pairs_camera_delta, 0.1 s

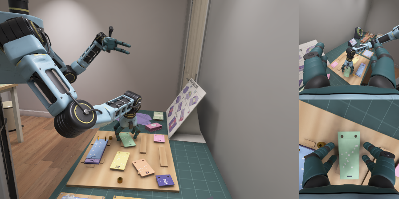R -119 180 928, -19 81 56, 93 -4 37, 66, tips 19 -42 131, 19 41 131, -19 42 131, -19 -41 131. L -172 -271 957, 52 43 -74, -83 2 -56, 112, tips 19 66 131, 19 -66 131, -19 -66 131, -19 66 131. Base. Camera 481, 7 -96 -29

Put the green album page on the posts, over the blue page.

R: position x=-1 y=+3 z=+2 rotation rx=-0.1 ry=-0.1 rz=+0.0 grip=+1 thumb thumb_x=+0 thumb_y=+0 thumb_z=+0 index index_x=+0 index_y=+0 index_z=+0 middle middle_x=+0 middle_y=+0 middle_z=+0 ring ring_x=+0 ring_y=+0 ring_z=+0 | L: position x=+0 y=+0 z=+0 | base forward=+0 left=+0 turn_left=+0.0
